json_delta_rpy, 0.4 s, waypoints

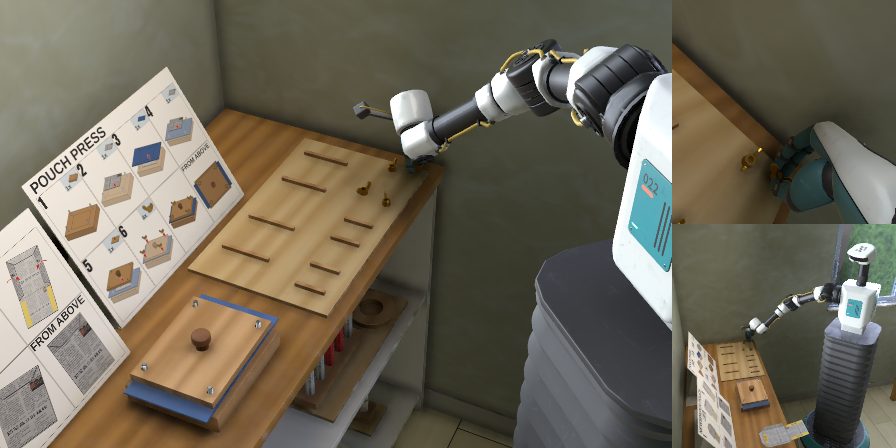R 28 -798 813, 0 -1 -100, -58 -81 0, 7, tips 16 35 124, 24 58 125, 6 58 126, -10 41 58, -21 40 53. Base. Camera 688 710 2001, -24 -73 -63, -95 32 -1

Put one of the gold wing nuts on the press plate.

{"arm": {"position": {"x": 20.4, "y": 5.4, "z": 40.6}, "rotation": {"roll": -0.5, "pitch": 0.1, "yaw": 1.0}, "grip": 0.00, "thumb": {"thumb_x": -0.1, "thumb_y": 8.5, "thumb_z": -2.7}, "index": {"index_x": -0.4, "index_y": -3.8, "index_z": -1.5}, "middle": {"middle_x": -1.0, "middle_y": -6.1, "middle_z": -3.0}, "ring": {"ring_x": -0.9, "ring_y": 2.6, "ring_z": -2.3}, "little": {"little_x": 0.0, "little_y": 0.9, "little_z": -1.9}}, "base": {"forward": -0.1, "left": -0.1, "turn_left": 0.0}}
